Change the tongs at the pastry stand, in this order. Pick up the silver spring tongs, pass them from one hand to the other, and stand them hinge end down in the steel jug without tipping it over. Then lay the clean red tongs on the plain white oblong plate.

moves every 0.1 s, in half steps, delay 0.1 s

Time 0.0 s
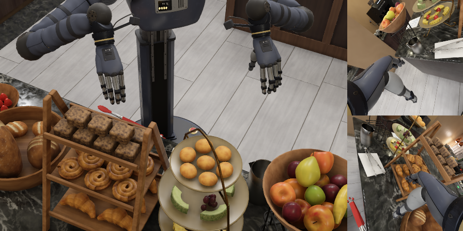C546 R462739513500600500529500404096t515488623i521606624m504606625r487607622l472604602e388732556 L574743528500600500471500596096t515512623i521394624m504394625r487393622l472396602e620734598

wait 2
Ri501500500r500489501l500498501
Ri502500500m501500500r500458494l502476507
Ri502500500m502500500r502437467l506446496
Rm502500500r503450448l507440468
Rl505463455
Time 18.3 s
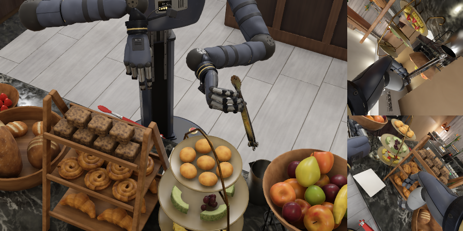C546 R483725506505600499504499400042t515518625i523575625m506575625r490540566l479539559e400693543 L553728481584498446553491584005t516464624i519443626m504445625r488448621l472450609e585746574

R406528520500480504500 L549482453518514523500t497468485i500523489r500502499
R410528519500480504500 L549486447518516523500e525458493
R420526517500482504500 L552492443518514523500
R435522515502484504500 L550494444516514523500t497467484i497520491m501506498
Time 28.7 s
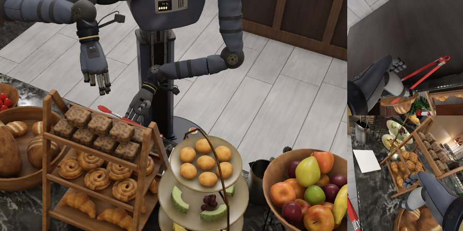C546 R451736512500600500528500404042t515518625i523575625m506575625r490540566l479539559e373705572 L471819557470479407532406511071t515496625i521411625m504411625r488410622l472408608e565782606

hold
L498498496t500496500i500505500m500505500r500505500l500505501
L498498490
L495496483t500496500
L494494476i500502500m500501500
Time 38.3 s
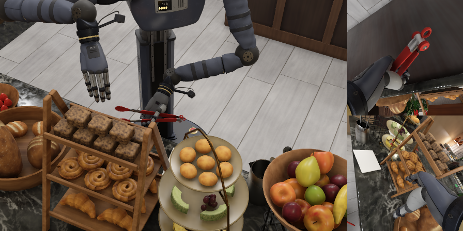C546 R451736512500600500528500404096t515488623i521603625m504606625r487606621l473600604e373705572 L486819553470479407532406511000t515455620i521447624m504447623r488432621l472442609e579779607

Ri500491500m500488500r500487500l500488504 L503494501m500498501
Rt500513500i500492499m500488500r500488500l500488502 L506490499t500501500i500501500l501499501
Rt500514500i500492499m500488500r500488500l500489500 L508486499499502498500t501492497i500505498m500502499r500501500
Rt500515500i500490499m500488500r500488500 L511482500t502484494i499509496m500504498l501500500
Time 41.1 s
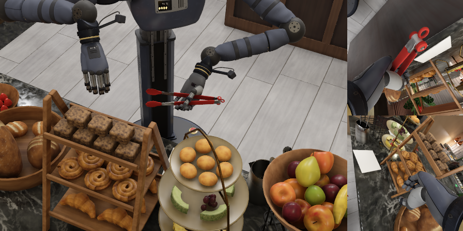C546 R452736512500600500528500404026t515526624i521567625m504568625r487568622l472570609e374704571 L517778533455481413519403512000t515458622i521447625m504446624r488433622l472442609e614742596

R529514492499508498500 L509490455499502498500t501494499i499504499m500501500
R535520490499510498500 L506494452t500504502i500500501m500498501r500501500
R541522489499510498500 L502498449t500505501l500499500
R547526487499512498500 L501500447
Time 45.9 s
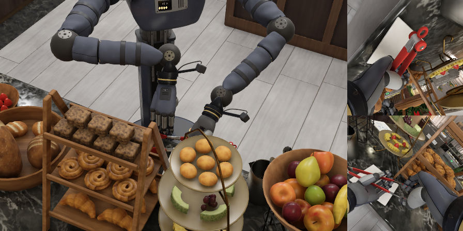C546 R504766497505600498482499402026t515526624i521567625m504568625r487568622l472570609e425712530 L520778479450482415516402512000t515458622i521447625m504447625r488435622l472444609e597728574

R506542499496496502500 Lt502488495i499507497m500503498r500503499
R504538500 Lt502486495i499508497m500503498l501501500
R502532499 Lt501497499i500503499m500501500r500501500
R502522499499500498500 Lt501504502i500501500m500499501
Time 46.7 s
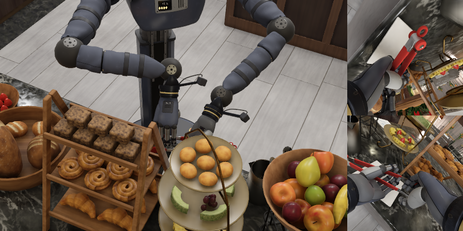C546 R505779496505600496485496401026t515526624i521567625m504568625r487568622l472570609e426718530 L520778479450482415516402512000t514458623i522447625m504447625r488436622l472445609e597728574

Lt503484494i498510496m500504498r500503499l501501499
Rt500502500i500498500m500497500r500497500l500497500 Lt502487495i499508496m500503498
Rt500504500i500495500m500495500r500495500l500495500 Lt501498499i500503499m500501500r500501500
Rm500495500r500495500l500495500 Lt501504501i501501500m500499501l500499500
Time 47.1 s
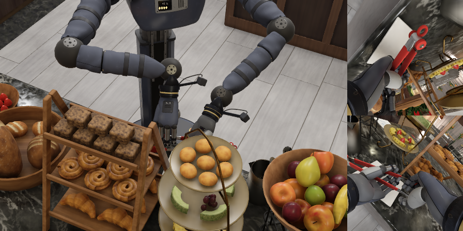C546 R505779497505600496485496401025t515527624i521567625m504567625r487567622l472569609e426718530 L520778479450482415516402512000t514454622i521447625m504448624r488437621l472446609e597728574

Rt500504500i500495500m500495500r500495500l500495500 Li500501500m500499500
Rt500503500i500495500m500495500r500495500l500495500
Rt500503500i500495500m500495500r500495500l500495500 Lt501499499i500502499
Rt500504500i500495500m500495500r500495500l500495500 Lt502491497i499506498m500502499r500502499
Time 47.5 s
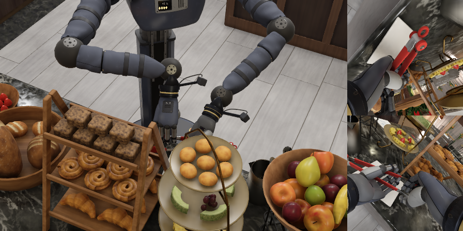C546 R505779497505600496485496401014t515532624i521561625m504560625r487561622l472562609e426718530 L520778479450482415516402512000t514458623i522447626m504447625r488436622l472445609e597728574

Rt500504500i500495500m500495500r500495500l500495500 Lt502484493i499509496m500504498r500503499l501500500
Rt500504500i500495500m500495500r500495500l500495500 Lt501491497i499506498m500503499r500502500
Rt500504500i500494500m500495500r500495500l501495500 Lt501502501i500501500m500500501r500501500l501499500
Rt500502499i500498499m500499499r500494500l501494500 Lt501504501i499500500m500499501
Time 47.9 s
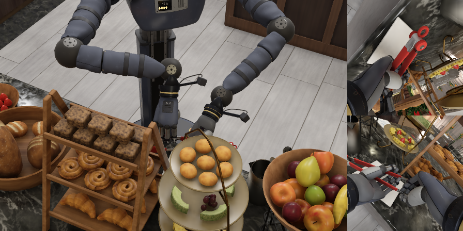C546 R505779497505600496485496401004t515536624i521555626m504554626r487555622l472556609e426718530 L520778479450482415516402512000t514454621i522448625m504448624r488437622l472445609e597728574

Rt501512496i499494497m500497498r501497499 Li500501500
Rt502523490i499490494m500495496r501495498 Ll501499501
Rt503528488i499488495m500494497r501495498l500498499 Lt501495498i500504498m500501499
Rr500496498 Lt502487495i499508496m501503498r500503499l501500500
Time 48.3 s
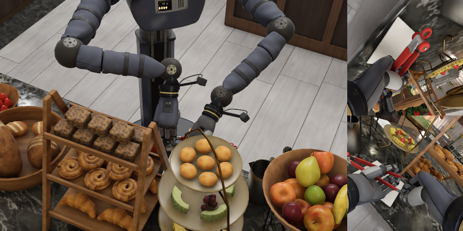C546 R505779497505600496485496401000t515537624i520551624m504551624r488552622l472551610e426718530 L520778479450482415516402512000t514458622i522447626m504447625r487436622l472444609e597728574

R498500501500500500500i499488495r501495498l501498499 Lt503484495i498509496m501504498
Rm501494497 Lt502496499i500500499m500496501r500497500l500495501
Lt501522504i501479503m499477503r500486501l498481503
Lt500541503i501467502m500465501r499472500l499469501
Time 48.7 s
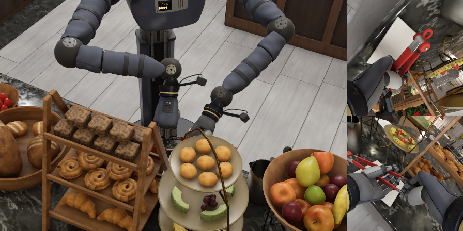C546 R505779497505600496486496401000t516538624i520551625m503551624r488551622l472550609e426718530 L520778479450482415516402512000t514454622i521447625m504447625r487435622l471444609e597729574

Lt500544502i500466501m500465500r500476499l501472498
Ri500485493 Lt500528499i500476498m500479498r501482498l504478494
Rt501524489r500498499 Li498480496r501493499
Rt501523489i502482492 Li498494498r500498500l501495498
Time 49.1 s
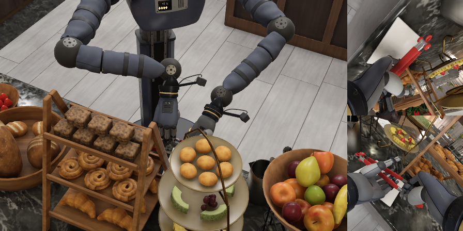C546 R505779497505600496485497401000t516540623i518554626m504551624r488549621l473549609e426718530 L520778479450482415516402512074t514498625i522409627m504408626r487407622l471410609e597728574

Li499501499
Rt500522490r500499499 Li500505500
Lr500501500
Lt500499500
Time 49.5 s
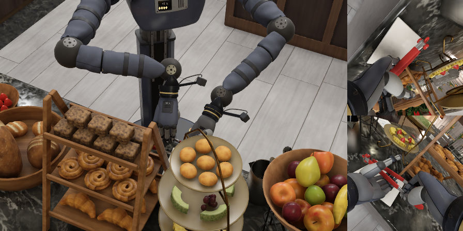C546 R505779497505600496485497401000t517541623i516554625m504551624r488548620l473549609e426718530 L520778479450482415516402512082t515501624i521405625m504406625r487404622l472405607e597728574

hold
Rt499521490i503481491
hold
hold
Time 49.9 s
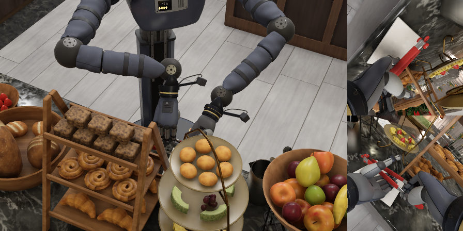C546 R505779497505600496485496401000t517540623i520554626m504550624r488548620l473549609e426718530 L520778479450482415516402512080t515501624i521405625m504406625r487405621l472405607e597728574

R501500502497498499500t496523490i498485494 L501502502
R499504503493498499500 L501506502
R496508502488498497500 L502512504
R496512502483496496500 L502516504
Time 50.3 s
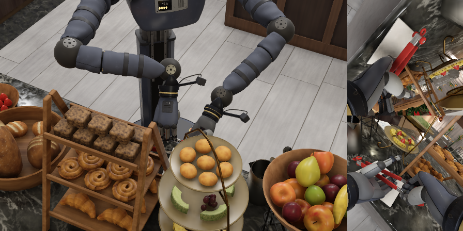C546 R505779497506600492486493401000t517539624i522554626m504551624r488549621l473549609e426719530 L521779479450482415516402512080t515501624i521405625m504406625r487405621l472405607e597729574

R495514504480494493500 L504520505
R495516504480494493500 L507520510
R497514503481494495500 L510516519
R497510503483496496500 L515510526
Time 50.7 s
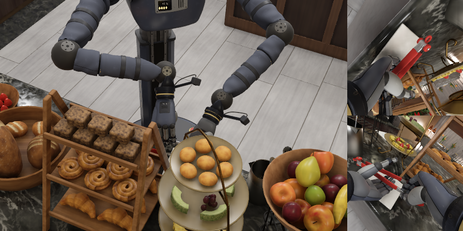C546 R504783497510597479490480403000t517539624i522554626m504551624r488549621l473549609e423722531 L521783481450482415516402512080t515500624i521405625m504406625r487405621l472405607e598733575

R499506503490498496500 L522508536
R498504501494498496500t496522490i498484493r501496498 L527508543
R500502500 L529506547m501496500
L529506548m501495500
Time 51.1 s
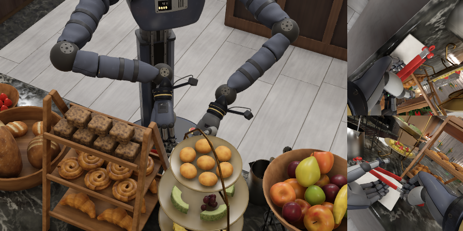C546 R504784497513595472491473404000t517539624i521554626m504551624r488549621l473549609e422724532 L526783489450482415516402512078t515500624i521405625m504409626r487405621l472405607e604734580

L530506550m501494499
L532502549
L533494547m499500500
L537488547
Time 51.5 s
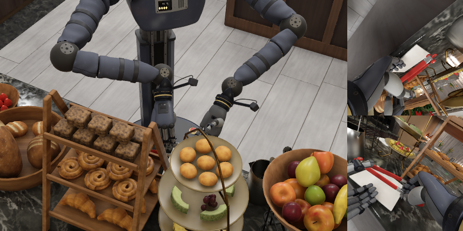C546 R504784497513595472492473404000t517539624i521554626m504551624r488549620l473549609e422724532 L533784499450482415516402512081t515500624i521405625m505403625r487405621l472405607e612735589

Rt495522490 L546480546m500502500
L554470545m500501500
L562464543
L566458543
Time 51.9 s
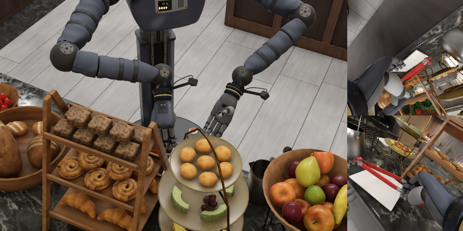C546 R504784497513595472491473404000t516539624i521554626m504551624r488549620l473549609e422724532 L543779509450482415516402511080t515500624i521405625m504405625r487405621l472405607e622731599

L566458543
L563458541
L555464533
L544470527498500501500
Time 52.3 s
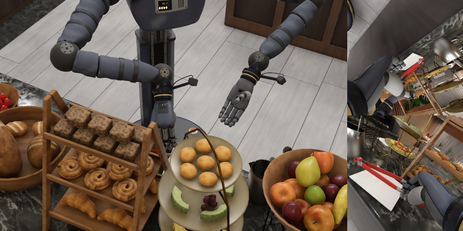C546 R504784497513595472491473404000t516539624i521554626m504551624r488549620l473549609e422724532 L557770518450482415516402512080t515500624i521405625m504405625r487405621l472405607e631721613

L529482518
L515490511
Rt494522490m501495498 L506494504
hold
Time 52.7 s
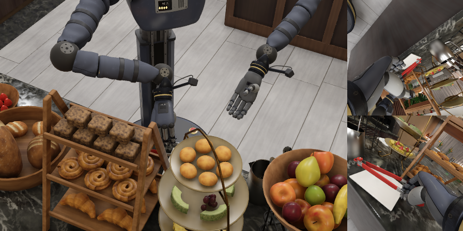C546 R504784497513595472491473404000t516539624i521554626m504551624r488549620l473549609e422724532 L563766522450481415516402512080t515500624i521405625m504405625r487405621l472405607e634717621

L500500500
hold
R501502502
R504506498499504498500
R507512497498506496500
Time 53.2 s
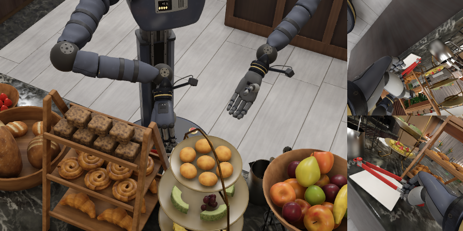C546 R504784497513595472491473404000t516539624i521554626m505551625r488549620l473549609e422724532 L563766522450481415516402512080t515500624i521405625m504405625r487405621l472405607e634717621

R512518493499510494500
R514526492501512493500
R517530493501512491500
R515528494501512491500
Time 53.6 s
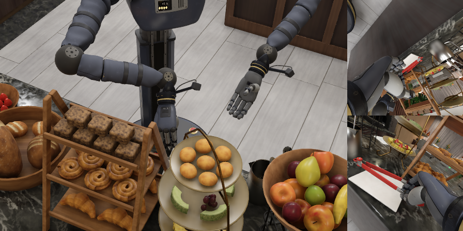C546 R507788495515595472484474405000t516539624i521554626m505551625r488549621l473549609e426728532 L563766522450481415516402512080t515500624i521405625m504405625r487405621l472405607e634717621

R509526496500508496500e521510498
R505522496499504498500e516498496
R502518499499502498500e511494495
R500514500e507496497
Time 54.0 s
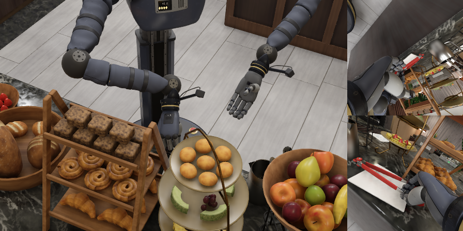C546 R509795494517594471477475406000t516539624i521554626m505551625r488549620l473549609e430730531 L563766522450481415516402512080t515500624i521405625m504405625r487405621l472405607e634717621

R500510500t493521490i499484492m500495497r501496498e504498498
R501506502e502500499
hold
Ri496487494
